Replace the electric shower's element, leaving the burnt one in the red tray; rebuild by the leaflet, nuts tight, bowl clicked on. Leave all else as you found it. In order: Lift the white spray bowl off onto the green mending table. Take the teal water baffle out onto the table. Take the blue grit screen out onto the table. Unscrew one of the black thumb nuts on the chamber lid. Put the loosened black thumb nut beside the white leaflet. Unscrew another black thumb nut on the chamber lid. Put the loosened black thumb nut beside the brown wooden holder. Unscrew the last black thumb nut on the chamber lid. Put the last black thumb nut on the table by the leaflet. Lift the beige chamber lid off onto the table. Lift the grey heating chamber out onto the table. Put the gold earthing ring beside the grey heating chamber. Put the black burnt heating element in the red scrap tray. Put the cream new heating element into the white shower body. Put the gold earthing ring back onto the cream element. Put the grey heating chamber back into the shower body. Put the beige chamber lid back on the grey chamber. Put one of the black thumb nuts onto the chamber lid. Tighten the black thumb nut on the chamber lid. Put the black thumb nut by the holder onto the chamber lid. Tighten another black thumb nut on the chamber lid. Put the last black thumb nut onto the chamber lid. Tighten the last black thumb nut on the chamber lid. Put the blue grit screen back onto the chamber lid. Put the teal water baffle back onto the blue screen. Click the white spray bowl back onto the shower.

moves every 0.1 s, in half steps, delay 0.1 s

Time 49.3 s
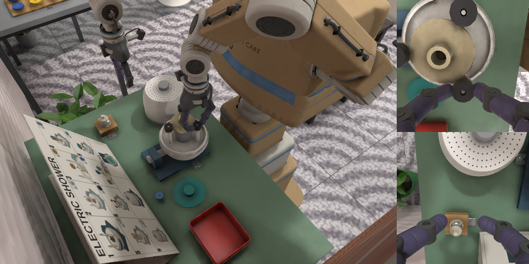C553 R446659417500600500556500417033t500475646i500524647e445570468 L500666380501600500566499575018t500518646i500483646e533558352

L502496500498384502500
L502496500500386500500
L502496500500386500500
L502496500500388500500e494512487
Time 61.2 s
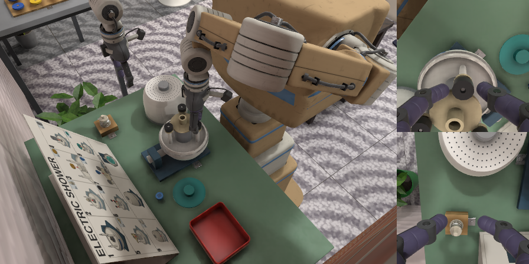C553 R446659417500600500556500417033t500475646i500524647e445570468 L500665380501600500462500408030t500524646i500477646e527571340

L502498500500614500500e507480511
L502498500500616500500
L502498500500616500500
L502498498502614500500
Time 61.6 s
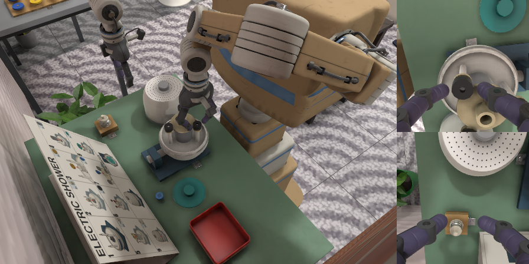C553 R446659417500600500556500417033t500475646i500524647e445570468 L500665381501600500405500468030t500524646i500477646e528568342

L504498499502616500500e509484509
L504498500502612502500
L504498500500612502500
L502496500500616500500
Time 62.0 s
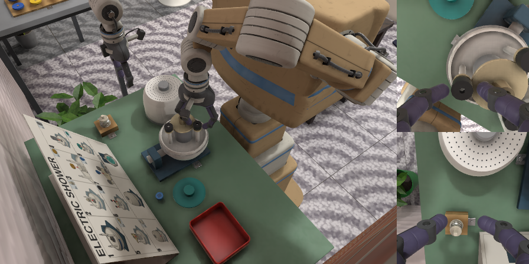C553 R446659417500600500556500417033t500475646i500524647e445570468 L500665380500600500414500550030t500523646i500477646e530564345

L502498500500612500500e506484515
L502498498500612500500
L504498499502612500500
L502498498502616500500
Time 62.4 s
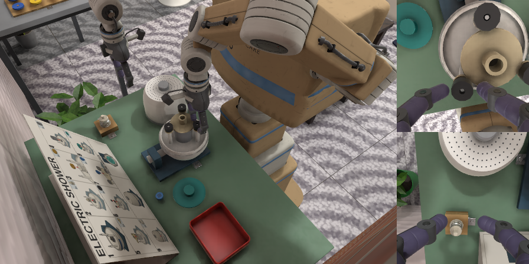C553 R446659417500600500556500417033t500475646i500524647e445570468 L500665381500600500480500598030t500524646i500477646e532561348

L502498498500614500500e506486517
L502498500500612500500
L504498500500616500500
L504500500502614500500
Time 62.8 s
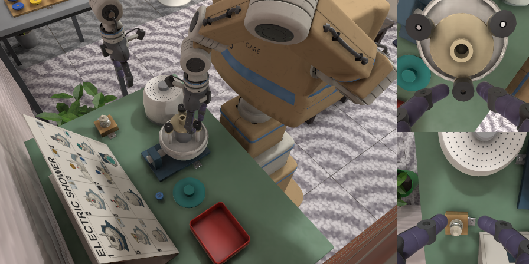C553 R446659417500600500556500417033t500475646i500524647e445570468 L500665380500600500552500586030t500524646i500477646e533559351

L502502498502614500500e504492519
L502504498500590500500
L504500500500542500500
L504498500
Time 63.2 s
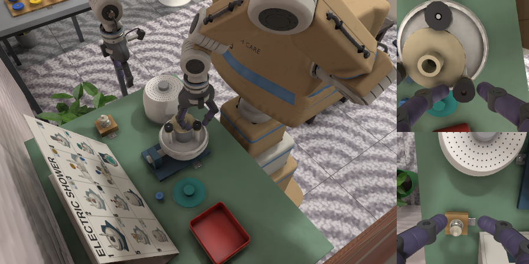C553 R446659417500600500556500417033t500475646i500524647e445570468 L500666380500600500595500531030t500524646i500477646e534557355

hold
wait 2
Lt500494500i500505500
hold
Lt500494500i500505500
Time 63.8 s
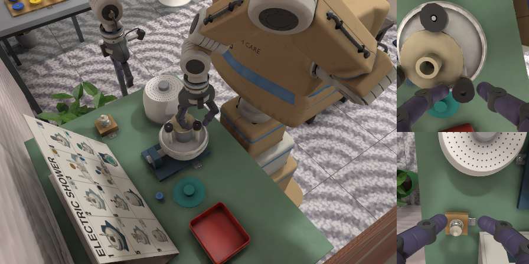C553 R446659417500600500556500417033t500475646i500524647e445570468 L500666381500600500595500530028t500522646i500478646e534557355

Lt500499499i500505500
Lt500496499i500503499
Lt500491497i500511496
Lt500486495i500517493
Lt500485494i500519492
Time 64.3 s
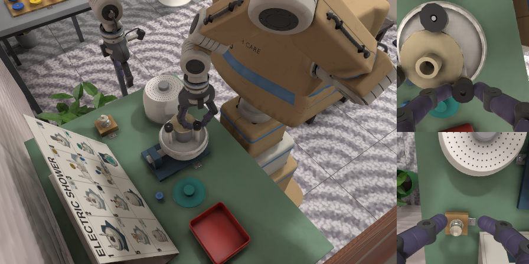C553 R446659417500600500556500417033t500475646i500524647e445570468 L500666381500600500595500530019t500518646i500482646e534557354

Lt500485494
hold
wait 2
L502498498500494500500
L502498498500454500500
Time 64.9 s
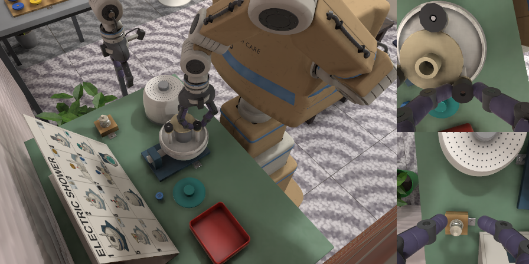C553 R446659417500600500556500417033t500475646i500524647e445570468 L500666381500600500595500530018t500517646i500483646e534557355

L502496498500410500500
L502496498498390502500
L502498500498386502500
L502498500500384500500e494512485
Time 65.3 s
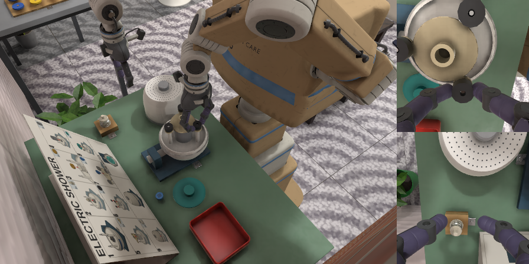C553 R446659417500600500556500417033t500475646i500524647e445570468 L500666380500600500558500581018t500517646i500483646e532559351

L502496500500384500500
L502496500500388500500
L502498500500384502500
L502496500498384502500
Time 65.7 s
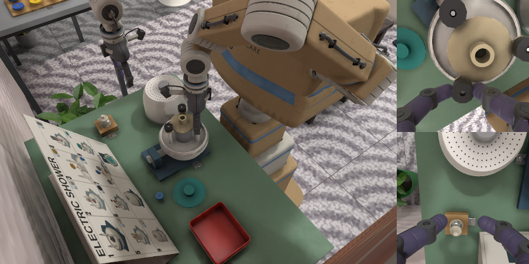C553 R446659417500600500556500417033t500475646i500524647e445570468 L500666380500600500476500597018t500517646i500483646e531562347

L504496500498388500500e493514489
L504498500500388500500
L502496500500388500500
L502496500500386500500e493514489
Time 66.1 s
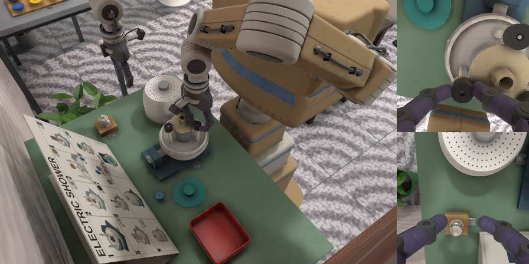C553 R446659417500600500556500417033t500475646i500524647e445570468 L500666380500600500412500547018t500517646i500482646e529566344

L504498500500386500500
L504496500500386500500
L502496502500386500500
L502498502498384500500e493514493
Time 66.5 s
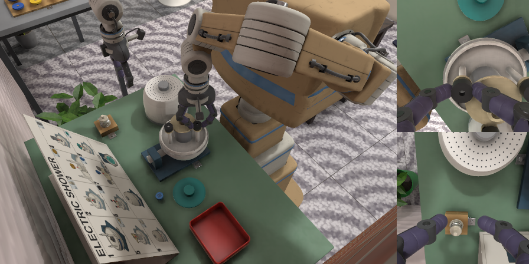C553 R446659417500600500556500417033t500475646i500524647e445570468 L500666380500600500403500475018t500517646i500482646e528568342

L502496502498386500500
L502496502500386500500
L502496500500386500500
L502498500500386500500e495516491
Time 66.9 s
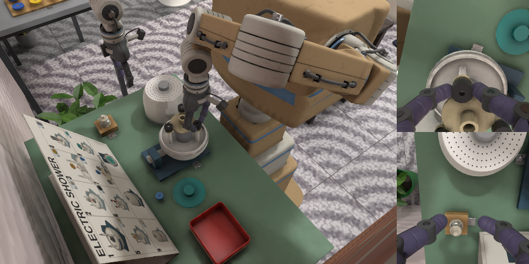C553 R446659417500600500556500417033t500475646i500524647e445570468 L500666380500600500465500406018t500517646i500482646e527573339

L502498502500386500500
L502498502500388500500
L502496502500394500500
L502494500500432502500
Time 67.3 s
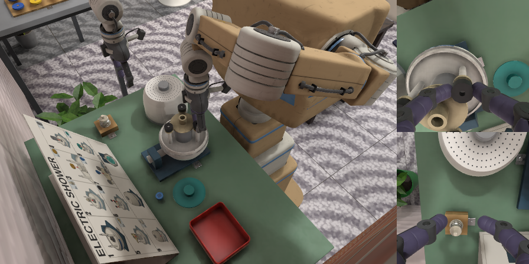C553 R446659417500600500556500417033t500475646i500524647e445570468 L500666380501600500537500407018t500517646i500482646e526575338

L500492500
L502494500500496500500
hold
hold
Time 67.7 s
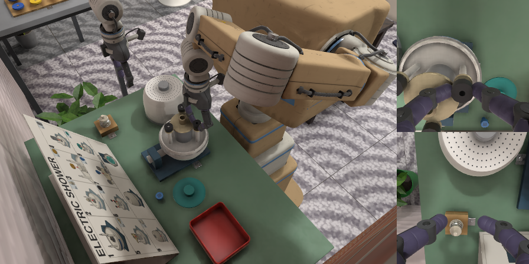C553 R446659417500600500556500417033t500475646i500524647e445570468 L500665380500600500564500423018t500517646i500482646e526576337

L502480500500502500500
L502460500e513470506
L501446494e527448509
L498442482500502500500e532448502
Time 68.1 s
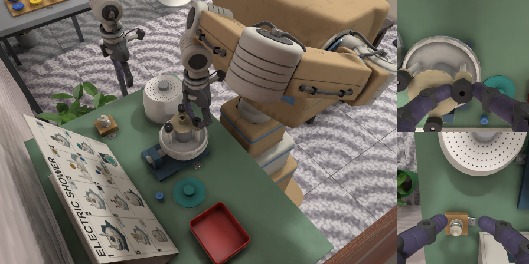C553 R446659417500600500556500417033t500475646i500524647e445570468 L500661380500600500563500423018t500517646i500482646e527573337

L488460450500504500500e531472480
L478486417
L475504398500502500500
L475510396500502500500
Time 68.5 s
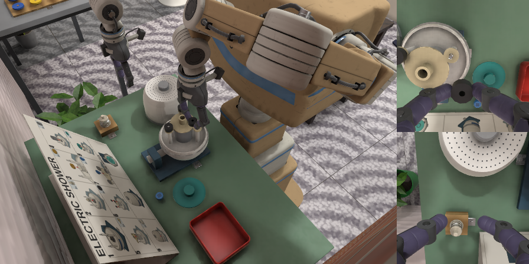C553 R446659417500600500556500417033t500475646i500524647e445570468 L497653370500600500562500421018t500517646i500482646e534566333

L475518398498504500500
L475526398
L476538404498502502500t500487495i500520492
L475550408500502502500
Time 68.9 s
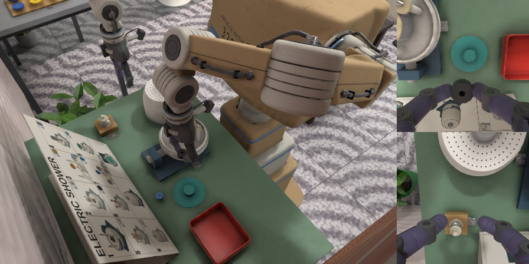C553 R446659417500600500556500417033t500475646i500524647e445570468 L490659345501600500560500420018t500517646i500482646e537572323

L478564419500504502500
L483576429498504502500
L487590446
L491596463498502502500
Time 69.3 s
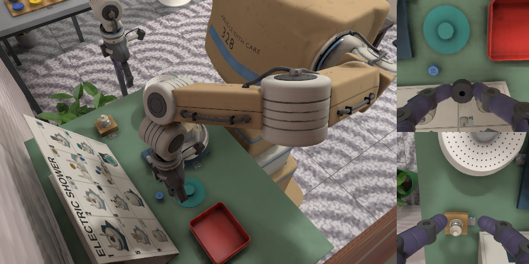C553 R446659417500600500556500417033t500475646i500524647e445570468 L486672330501600501558500419018t500517646i500482646e535580319

L497596479
L499588492498502502500
L500568500
L501546504500502502500
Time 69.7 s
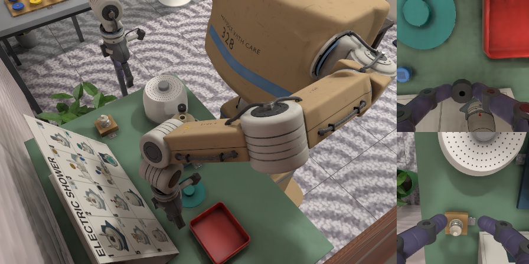C553 R446659417500600500556500417033t500475646i500524647e445570468 L484692323501600500557499418018t500517646i500482646e531594318

L502524502
hold
L504498502500500502500
hold
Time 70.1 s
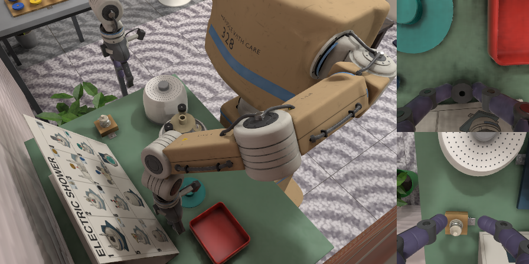C553 R446659417500600500556500417033t500475646i500524647e445570468 L484699324501600500556500417018t500517646i500482646e530599318

hold
L500504500
L500510500
L502512500
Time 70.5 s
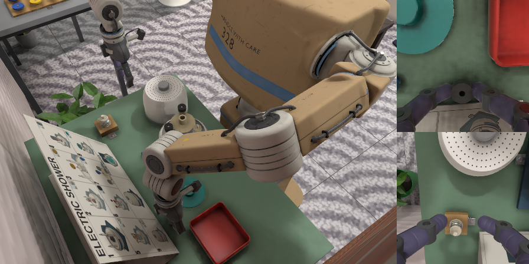C553 R446659417500600500556500417033t500475646i500524647e445570468 L484699324500600500556500417018t500517646i500482646e530599318

L502510500
L502504500
hold
hold
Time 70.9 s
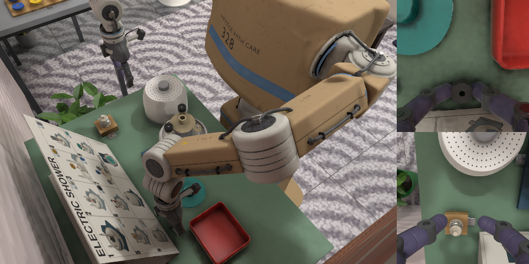C553 R446659417500600500556500417033t500475646i500524647e445570468 L484702324500600500556500417018t500517646i500482646e530601318

Lt500494498i500511497
Lt500499500i500501500
Lt500502500i500498500
Lt500504500i500496500
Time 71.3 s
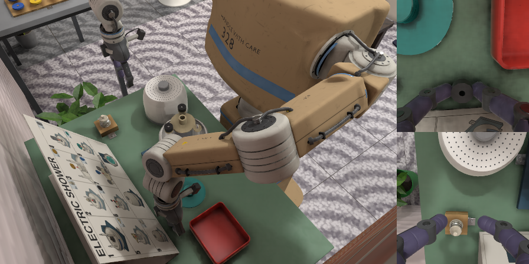C553 R446659417500600500556500417033t500475646i500524647e445570468 L484702324500600500556500417020t500518646i500481647e530601318

Lt500507500i500494500
Lt500508500i500494500
Lt500507500i500494500
Lt500505500i500495500
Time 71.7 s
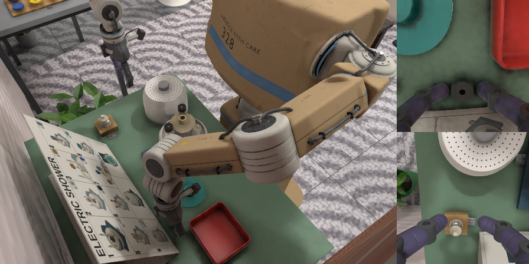C553 R446659417500600500556500417033t500475646i500524647e445570468 L484702324500600500556500417032t500525646i500476646e530601318

Lt500501500i500496500
Lt500497499i500504499
Lt500491498i500512497
Lt500487496i500519494
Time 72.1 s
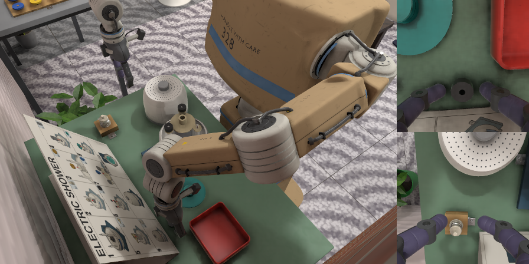C553 R446659417500600500556500417033t500475646i500524647e445570468 L484702324500600500556500417030t500524645i500477645e530601318

Lt500488497i500518495
R506492497500504500500 L502488502t500506502i500492503
R513484490500510500500 L502470502t500507503i500489504
R530484471500520500500 L504444500t500508502i500489503
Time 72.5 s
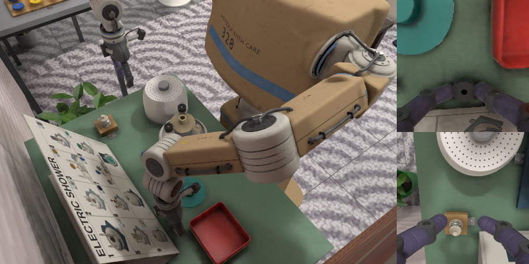C553 R447658416500600500553500415033t500475646i500524647e445569467 L484699324500600500556500417028t500524646i500478646e530599318

R549488448500530500500 L506420501t500502501i500496501
R565494430500538500500 L510402503t500499500
R575496419500542500500e535502414 L513390506t500498499i500502499
R577498417498544500500 L525390511
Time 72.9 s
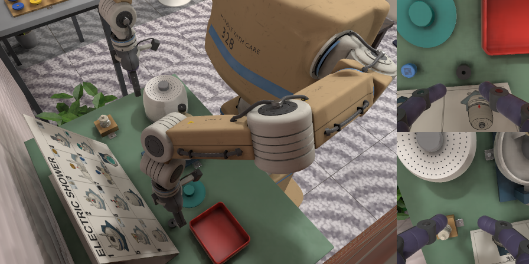C553 R458657404500600501533501405033t500475646i500524647e448569457 L485682324499600500556500417035t500526647i500474647e534590317

R577498419498544500500 L538394517
R574498423498542500500 L551410525
R570498424498540500500 L566434533
R556502439498534502500 L569462531500500498500e544462489
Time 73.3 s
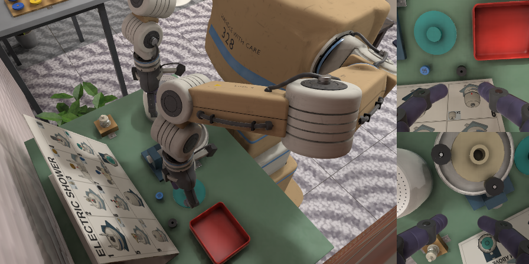C553 R473657386500600501501501400033t500475646i500524647e459571439 L493662328499600500556500417033t500525646i500476646e543576315

R539508461498524502500 L557484525e533470496
R521508480498514500500 L538494521
R507504495
hold
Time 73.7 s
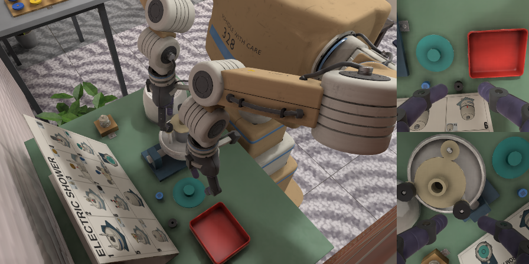C553 R481658378500600501485501401033t500475646i500524647e467574429 L504659332499600500556500417033t500525646i500476646e551570312

L502498502
hold
hold
hold
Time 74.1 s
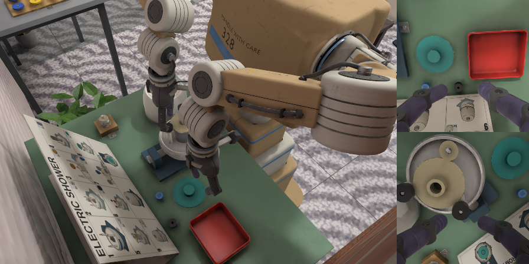C553 R481658378500600500485500401033t500475646i500524647e467574429 L504659332500600500556500417033t500525646i500476646e551570312

R497496506 L499498506
R497496508
R499498506
L501496504
